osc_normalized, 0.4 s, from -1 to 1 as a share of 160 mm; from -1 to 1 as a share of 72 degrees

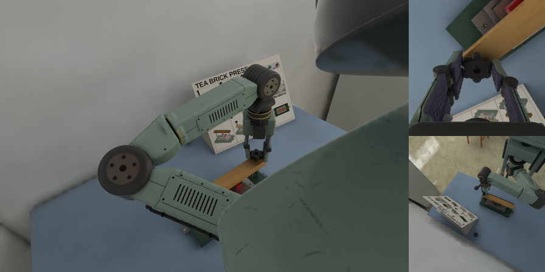R 522 -97 154, 0 1 -100, 54 84 1, 40. Base. Camera 130 206 665, 71 -26 -65, -43 -89 -12

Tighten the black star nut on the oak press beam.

[0.001, 0.002, -0.001, -0.003, -0.001, -0.665, 0.49, 0.000, 0.000, 0.000]
